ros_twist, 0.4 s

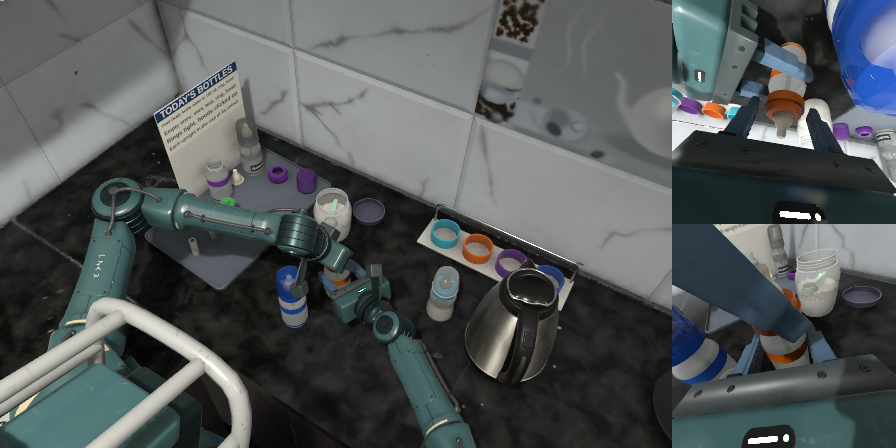R 545 214 69, 25 93 -26, 97 -25 0, 54. L 542 212 120, 49 7 -87, -15 99 -1, 66. Base. Camera 88 -248 998, 45 45 -77, 69 -72 -2

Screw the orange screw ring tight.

right_twist: {linear: {x: 0.000, y: 0.000, z: 0.000}, angular: {x: 0.00, y: 0.00, z: 0.00}}
right_gripper: {position: 0.046}
left_twist: {linear: {x: -0.008, y: -0.001, z: 0.027}, angular: {x: 0.00, y: 0.00, z: 0.00}}
left_gripper: {position: 0.066}
cmd_vel: {linear: {x: 0.000, y: 0.000}, angular: {z: 0.000}}
